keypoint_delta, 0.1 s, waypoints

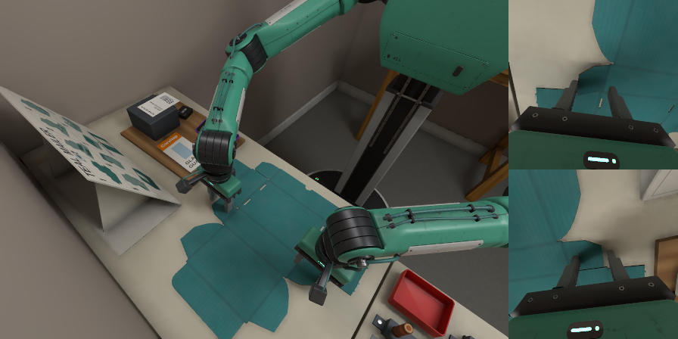R -55 612 385, 1 100 -2, -75 2 66, 49. L 161 582 199, -9 99 7, -76 -12 64, 53. Base. Camera 626, 5 77 64, 100 -6 0

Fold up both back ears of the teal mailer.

R502508499505501497498501503 L495491505490492508481501514 B500500500
